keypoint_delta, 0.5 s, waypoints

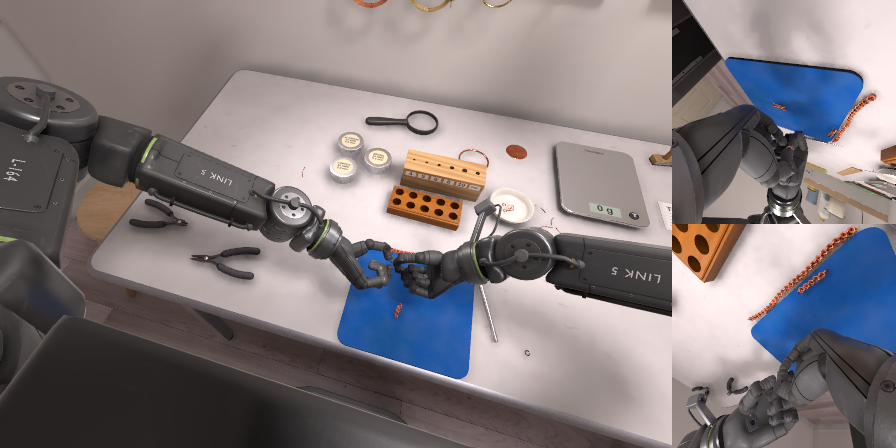R 95 504 246, -98 9 18, 8 100 -6, 0, tips 15 35 90, 16 43 92, 6 38 53, -9 36 47, -18 35 43. L 98 499 246, 98 11 18, -6 -67 74, 0, tips 14 -30 90, 15 -49 92, 6 -37 62, -8 -33 55, -18 -33 50. Camera 1324, 0 84 54, 100 0 0

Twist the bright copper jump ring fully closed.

R500500500t501507497i502491494r500500500l500500500 L508500476480495552489502548t500500500i500500500m500500500r500500499l500500499
